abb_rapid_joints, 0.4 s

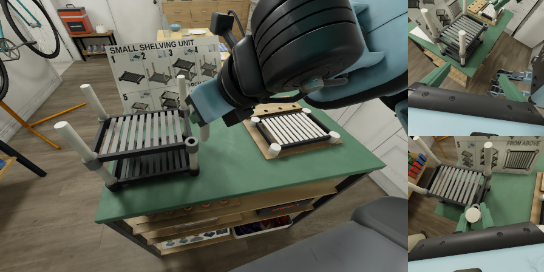R joints 130 40 -70 133 -106 90 69, 458 -92 238, 58 27 -77, 41 -91 -1, 21. L joints 72 62 3 124 -63 94 -17, 399 274 269, 22 -72 -66, -96 -29 -1, 110. Torso joints 336. Base. Head -17 46. Camera 214 -24 437, 66 -20 -72, -29 -96 0
T_ROB_R: MoveAbsJ [129.7,40.0,-70.1,133.3,-105.8,89.5,68.7], vmax, fine, tool0;
T_ROB_R: g_MoveTo 20.8;
T_ROB_L: MoveAbsJ [72.0,61.9,3.2,124.0,-63.4,93.8,-16.8], vmax, fine, tool0;
T_ROB_L: g_MoveTo 110.0;
Set_torso [335.7];
Set_base [0.0,0.0,0.0];
Set_head [-17.1,46.1];

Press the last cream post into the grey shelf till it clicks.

T_ROB_R: MoveAbsJ [127.5,35.7,-72.9,128.4,-110.7,88.0,67.7], vmax, fine, tool0;
T_ROB_R: g_MoveTo 0.0;
Set_base [0.2,0.2,0.0];
